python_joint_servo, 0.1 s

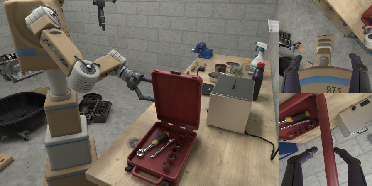R joints 33 49 -51 115 -58 -103 85, 449 -440 200, 67 -63 -41, 74 50 45, 43, tips 0 -30 146, 0 29 147. L joints 155 -15 -114 84 -44 65 -66, 282 -34 445, 0 0 -100, 0 -100 0, 126, tips 0 75 146, 0 -74 147. Torso joints 690. Camera 149 -1197 609, 25 86 -44, 96 -29 -1
right.servo_j([0.582, 0.860, -0.896, 2.009, -1.005, -1.792, 1.478])
right.gripper.move(0.043)
right.move_thumb(0.000, -0.030, 0.146)
right.move_index(0.000, 0.029, 0.147)
left.servo_j([2.699, -0.267, -1.992, 1.469, -0.770, 1.134, -1.146])
left.gripper.move(0.126)
left.move_thumb(0.000, 0.075, 0.146)
left.move_index(0.000, -0.074, 0.147)
torso.move(0.690)

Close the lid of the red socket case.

right.servo_j([0.558, 0.932, -0.976, 1.995, -0.972, -1.792, 1.712])
right.move_thumb(0.000, -0.031, 0.146)
right.move_index(0.000, 0.028, 0.147)
left.servo_j([2.699, -0.267, -1.993, 1.470, -0.770, 1.134, -1.147])
